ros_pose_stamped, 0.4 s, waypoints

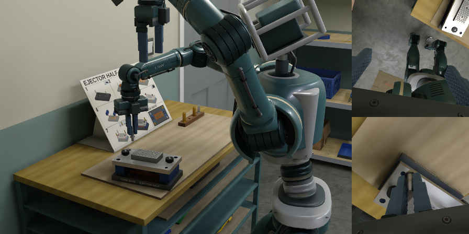R 531 -68 148, 0 0 -100, -73 -69 1, 10. L 347 231 496, 0 0 -100, 0 -100 0, 110. Base. Camera -13 1266 713, 26 -91 -34, -96 -27 0
right_pose: {position: {x: 0.5310, y: -0.0680, z: 0.1485}, orientation: {x: 0.918, y: -0.396, z: -0.001, w: 0.003}}
right_gripper: {position: 0.0098}
left_pose: {position: {x: 0.3474, y: 0.2307, z: 0.4962}, orientation: {x: -1.000, y: -0.001, z: 0.000, w: 0.000}}
left_gripper: {position: 0.1100}
base: {forward: 0.0000, left: 0.0000, turn_left: 0.000}

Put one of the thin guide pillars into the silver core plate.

right_pose: {position: {x: 0.5346, y: -0.0474, z: 0.1355}, orientation: {x: 0.921, y: -0.389, z: 0.002, w: -0.001}}
right_gripper: {position: 0.0004}
left_pose: {position: {x: 0.3473, y: 0.2306, z: 0.4962}, orientation: {x: -1.000, y: -0.001, z: 0.000, w: 0.000}}
